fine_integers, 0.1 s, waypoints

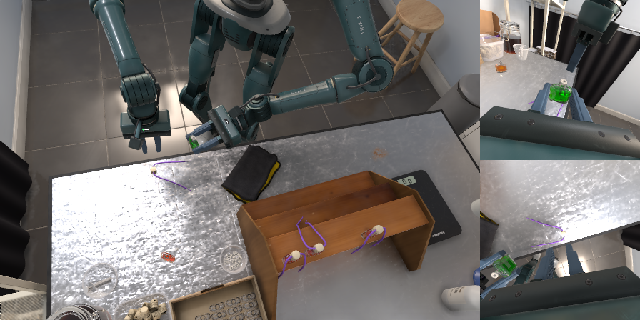R 549 58 135, 10 5 -99, 65 -76 3, 24. L 471 139 124, 82 -51 -25, -52 -85 1, 37. Camera 817 407 883, -43 -16 -89, -51 85 10
54891,5775,13480,-29323,-10873,-1663,2365,47138,13877,12389,21620,-6057,16751,3664

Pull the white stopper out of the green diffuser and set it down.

51627,9144,18252,-29846,-9888,-325,2365,47155,13844,12346,21762,-5939,16791,2730
